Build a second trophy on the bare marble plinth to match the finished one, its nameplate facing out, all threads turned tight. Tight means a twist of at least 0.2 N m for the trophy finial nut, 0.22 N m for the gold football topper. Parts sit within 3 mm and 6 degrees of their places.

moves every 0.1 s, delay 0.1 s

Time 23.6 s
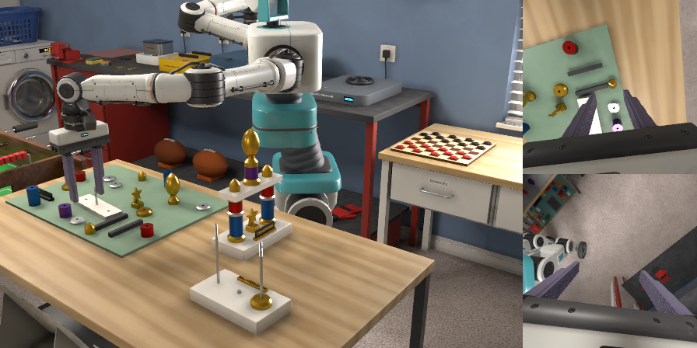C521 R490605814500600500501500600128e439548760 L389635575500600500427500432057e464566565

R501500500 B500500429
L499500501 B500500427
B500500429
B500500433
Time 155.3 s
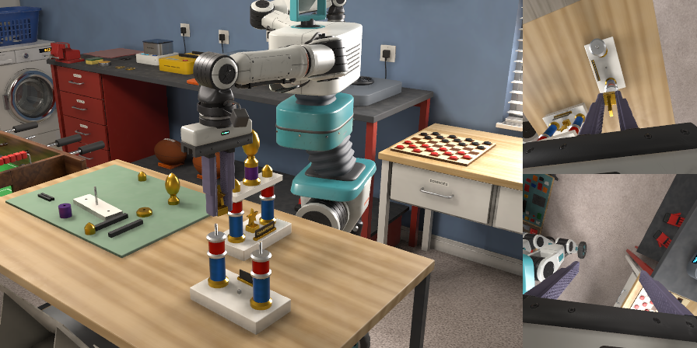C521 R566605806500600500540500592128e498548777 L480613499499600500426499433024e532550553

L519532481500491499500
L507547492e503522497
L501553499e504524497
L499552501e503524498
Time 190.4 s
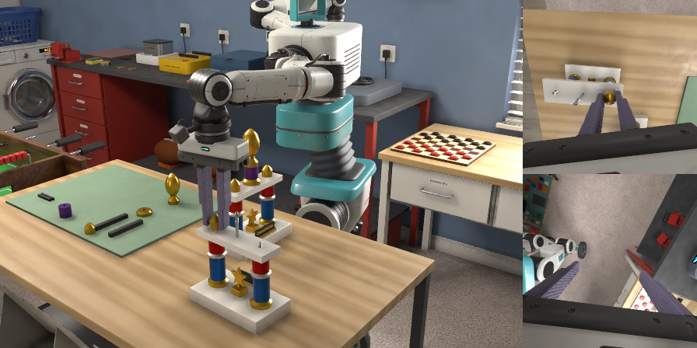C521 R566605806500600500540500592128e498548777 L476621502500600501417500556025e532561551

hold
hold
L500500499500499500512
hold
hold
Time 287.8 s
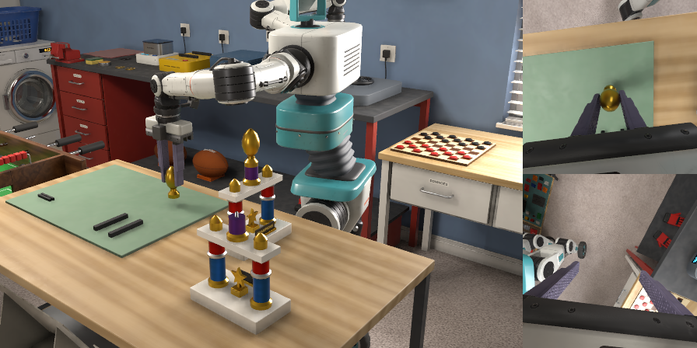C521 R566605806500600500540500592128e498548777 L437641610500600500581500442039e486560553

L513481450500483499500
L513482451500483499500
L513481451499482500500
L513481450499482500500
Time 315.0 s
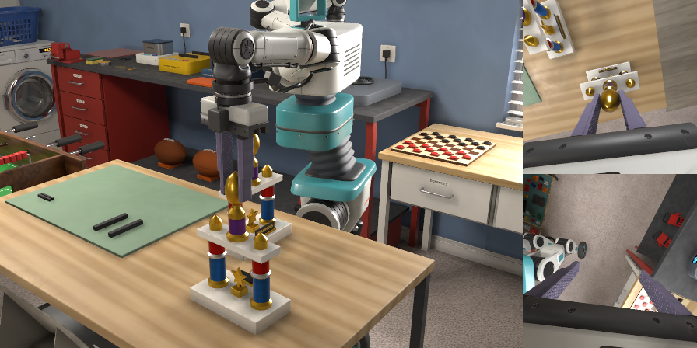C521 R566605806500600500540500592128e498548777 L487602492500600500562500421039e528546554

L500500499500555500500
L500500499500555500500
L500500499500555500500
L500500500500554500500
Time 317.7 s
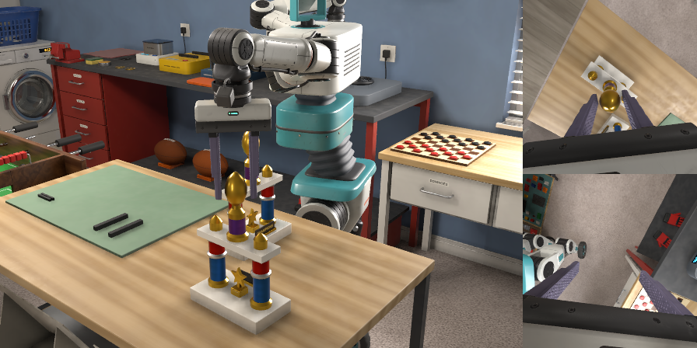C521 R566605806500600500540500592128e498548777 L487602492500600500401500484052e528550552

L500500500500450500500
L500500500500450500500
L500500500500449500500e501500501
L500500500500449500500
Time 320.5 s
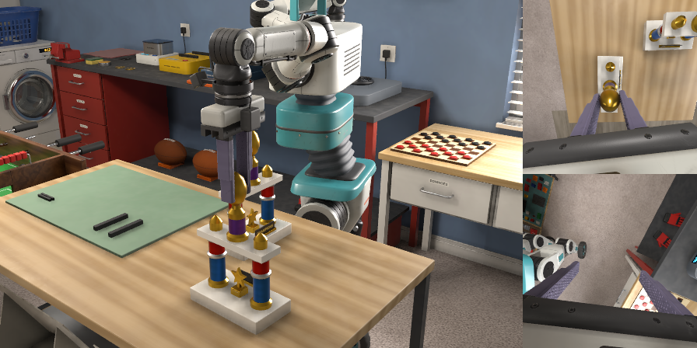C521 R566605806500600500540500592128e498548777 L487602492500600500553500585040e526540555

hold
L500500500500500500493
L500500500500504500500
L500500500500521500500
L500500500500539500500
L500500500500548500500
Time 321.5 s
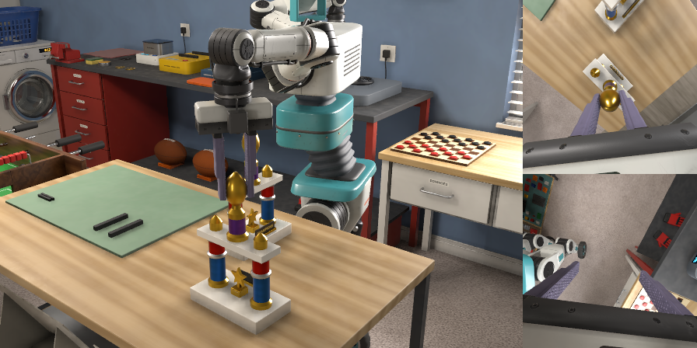C521 R566605806500600500540500592128e498549777 L487602492500600500599500514040e527543554

L500500500500550500500
L500500500500549500500
L500500500500549500500
L500500500500549500500
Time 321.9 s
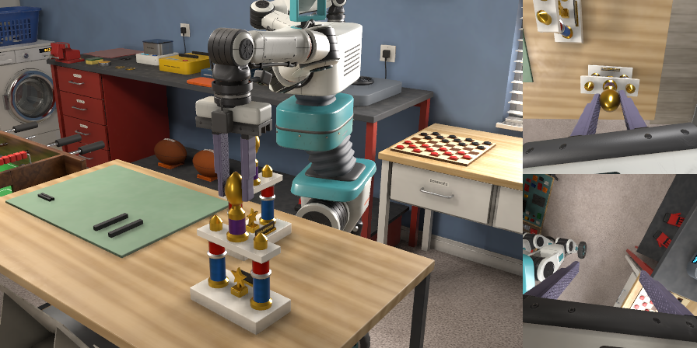C521 R566605806500600500540500592128e498548777 L487602492500600500582500443040e527545554

L500500500500549500500e502507498
L500500500500549500500
L500500500500549500500
L501500500500549500500
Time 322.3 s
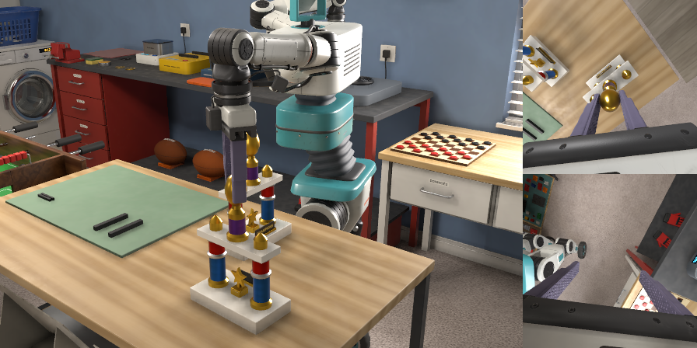C521 R566605806500600500540500592128e498548777 L486602492500600500521500402040e528547553

L501500500500550500500
L501500499500550500500
L500500499500546500500
L500500499500528500500
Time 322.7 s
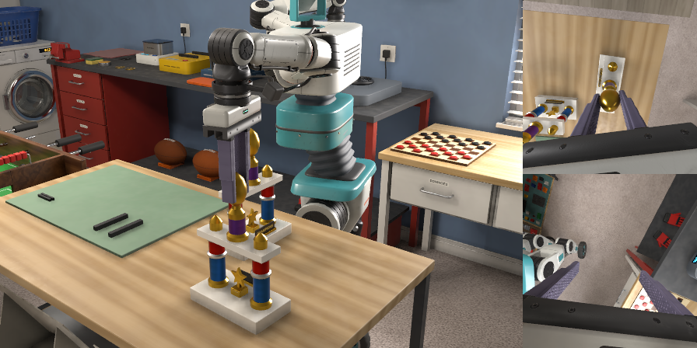C521 R566605806500600500540500592128e498548777 L486602492500600500449500414040e528548553

L500500499500510500500
hold
hold
L500500499500511500500
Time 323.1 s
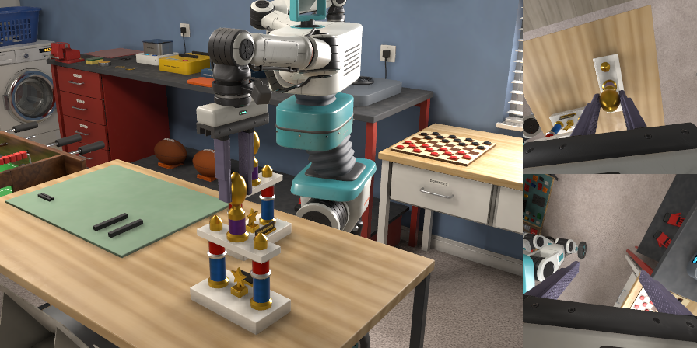C521 R566605806500600500540500592128e498548777 L486602492500600500430500429040e528549553

L500500499500519500500
L500500499499515500500
hold
hold
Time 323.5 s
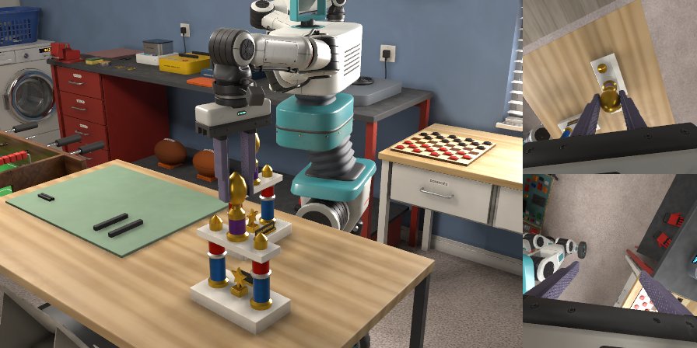C521 R566605806500600500540500592128e498548777 L487602492500600500419500441040e528549553

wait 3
L499500500
hold
hold
L499500500500511500500
L499500500500519500500
L499500500500514500500
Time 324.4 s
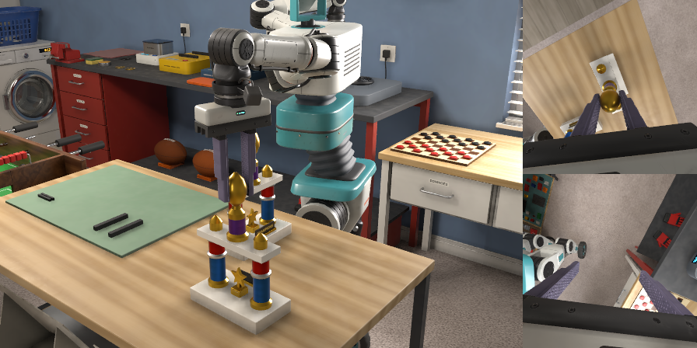C521 R566605806500600500540500592128e498548777 L487602492500600500415500447040e528549553

hold
hold
L500500499499502501514
Le503504499
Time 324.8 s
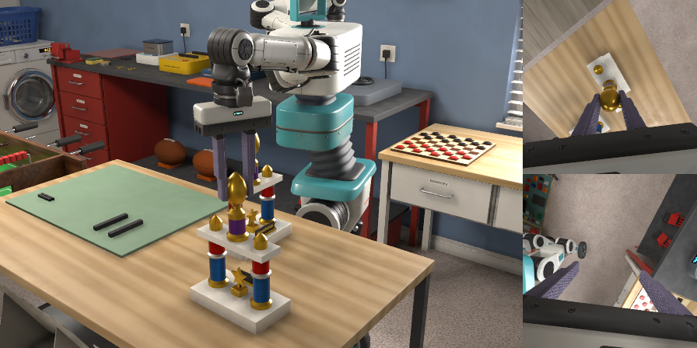C521 R566605806500600500540500592128e498548777 L486602492501600500410501457039e528549553

hold
L499500499500500500500
L500500500500500500500
hold
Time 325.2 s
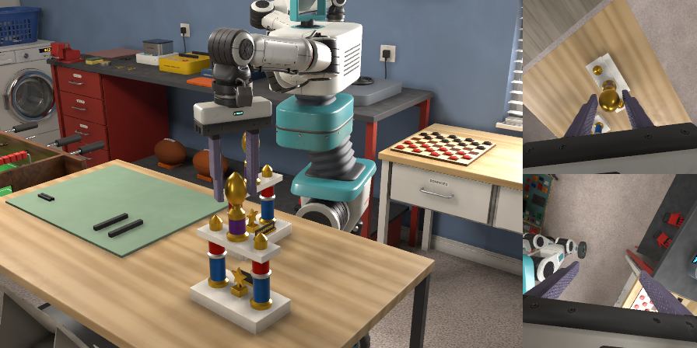C521 R566605806500600500540500592128e498548777 L486602492500600500409500458053e528550553

hold
hold
hold
hold
L500490500
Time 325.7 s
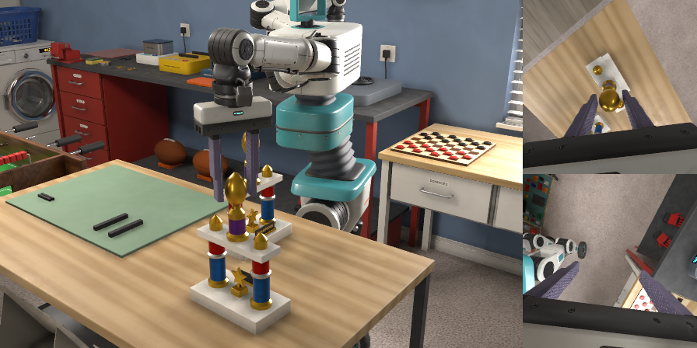C521 R566605806500600500540500592128e498548777 L486602492500600500409500458053e528550553

L500478500
L499465501
L497459505500500500540
L490470520500500500540
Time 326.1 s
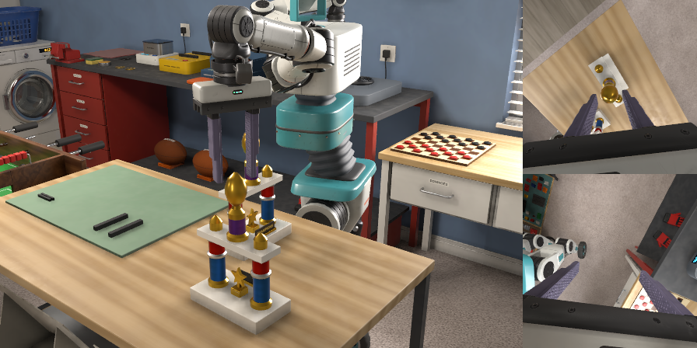C521 R566605806500600500540500592128e498548777 L486591492500600500409500458053e525545553

L482486535500500500540
L478495543500500500540
L478499543501500500540
L482501535501500500535
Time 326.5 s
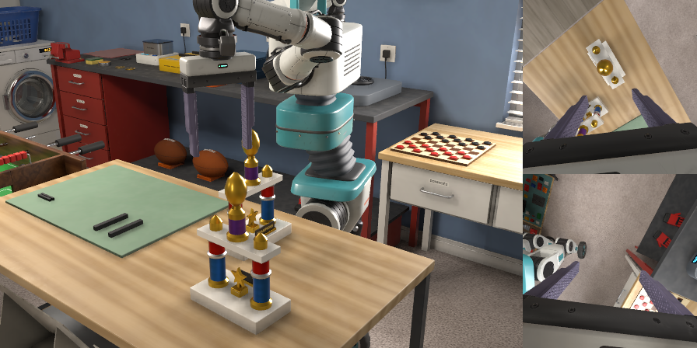C521 R566605806500600500540500592128e498548777 L478584507500600499409500458093e530540556

L487501525
L493500514
L498500505
hold
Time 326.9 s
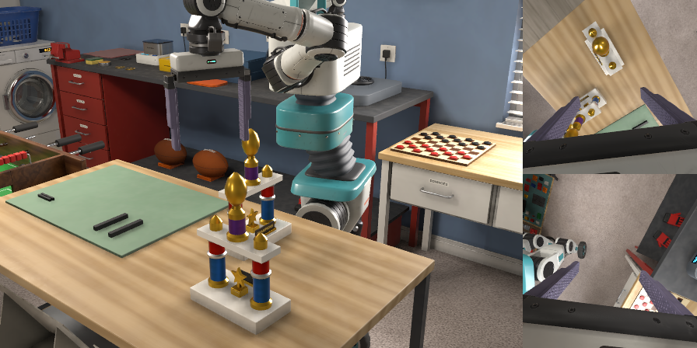C521 R566605806500600500540500592128e498548777 L474584516500600499409500458128e533540557

hold
hold
hold
hold
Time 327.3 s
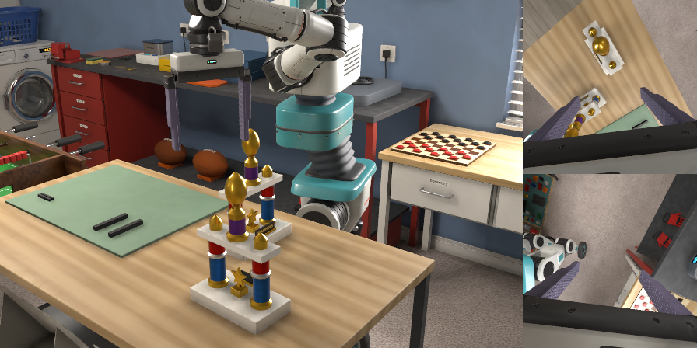C521 R566605806500600500540500592128e498548777 L474584516500600500409500458128e533540557

hold
hold
hold
hold
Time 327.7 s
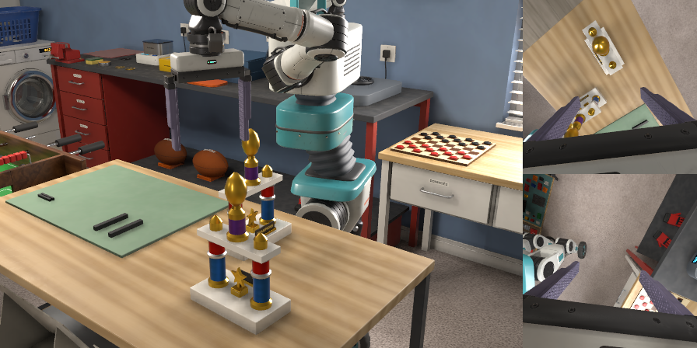C521 R566605806500600500540500592128e498548777 L474584516500600500409500458128e533540557

hold
hold
hold
hold
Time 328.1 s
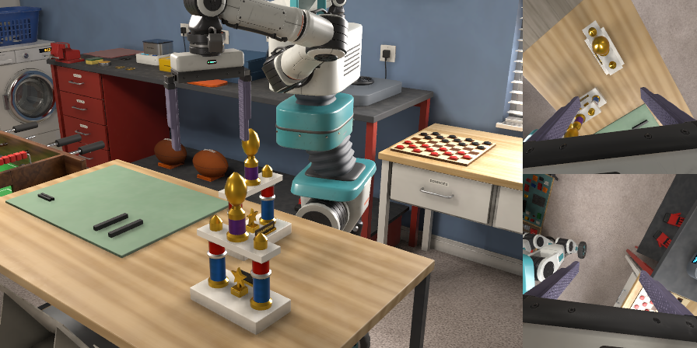C521 R566605806500600500540500592128e498548777 L474584516500600500409500458128e533540557

done
